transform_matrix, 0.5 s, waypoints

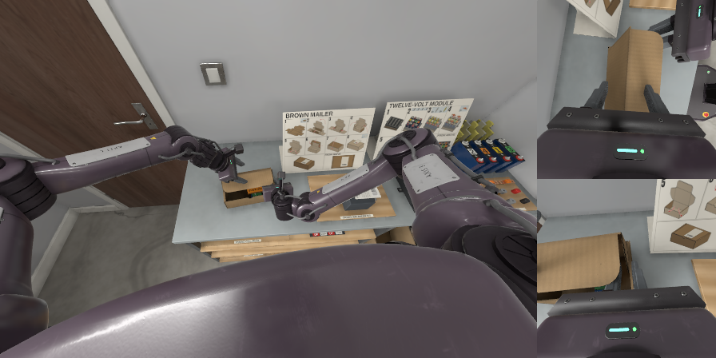R 504 -116 124, 82 -1 -57, -4 -100 -3, 18. L 529 3 194, 16 -48 -86, -98 2 -19, 65. Base. Head -12 58. Camera 125 -15 780, 51 -11 -85, -21 -98 0
right matrix: 0.570 -0.036 0.821 0.504 -0.042 -0.999 -0.015 -0.116 0.821 -0.026 -0.571 0.124; gripper: 0.018
left matrix: -0.108 -0.981 0.160 0.529 -0.878 0.018 -0.479 0.003 0.467 -0.192 -0.863 0.194; gripper: 0.065
base: 0.000 0.000 0.000
head: -0.211 1.012

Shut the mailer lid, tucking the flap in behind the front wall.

right matrix: 0.630 -0.036 0.776 0.472 -0.040 -0.999 -0.014 -0.142 0.775 -0.022 -0.631 0.148
left matrix: -0.105 -0.981 0.163 0.528 -0.880 0.015 -0.475 0.004 0.463 -0.193 -0.865 0.193
